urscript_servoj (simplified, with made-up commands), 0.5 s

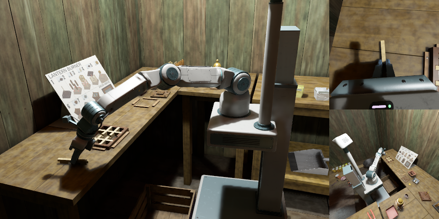R joints -39 72 30 37 126 -59 62, 646 540 20, 46 5 -88, 9 -100 -1, 10. Torso joints 403. Base. Camera 39 1432 637, 24 -89 -38, -97 -24 -4
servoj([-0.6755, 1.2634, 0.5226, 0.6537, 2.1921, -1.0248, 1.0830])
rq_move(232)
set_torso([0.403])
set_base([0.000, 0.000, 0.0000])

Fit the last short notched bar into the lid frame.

servoj([-0.5896, 1.0596, 0.4783, 0.9622, 2.2249, -0.9619, 1.1782])
rq_move(255)
set_torso([0.405])
set_base([0.000, 0.000, -0.0002])
